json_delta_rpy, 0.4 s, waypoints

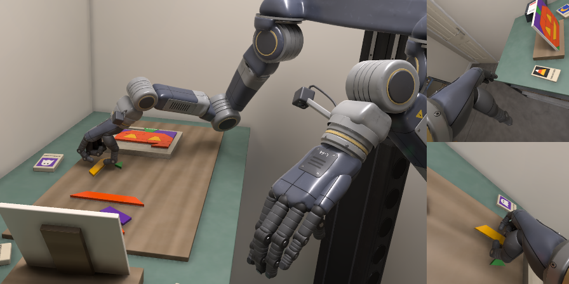R 475 -444 25, 0 0 -100, 70 -71 0, 14, tips 17 26 107, 17 68 107, 7 43 74, -10 40 66, -22 39 60. L 517 278 198, 0 0 -100, -100 0 0, 96, tips 15 12 123, 21 -106 124, 4 -106 125, -13 -107 122, -28 -104 102. Base. Camera 911 596 517, -58 -73 -35, -80 60 7

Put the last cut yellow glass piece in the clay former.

{"right": {"position": {"x": 4.2, "y": 0.5, "z": -11.3}, "rotation": {"roll": 0.5, "pitch": -0.1, "yaw": 0.0}, "thumb": {"thumb_x": 0.2, "thumb_y": -0.7, "thumb_z": -0.1}, "index": {"index_x": -0.1, "index_y": 0.0, "index_z": -0.1}, "middle": {"middle_x": 0.0, "middle_y": 0.3, "middle_z": -0.5}, "little": {"little_x": 0.8, "little_y": 0.1, "little_z": -0.6}}, "left": {"position": {"x": 0.4, "y": -0.3, "z": 0.0}}, "base": {"forward": -0.2, "left": 0.0, "turn_left": 0.0}}
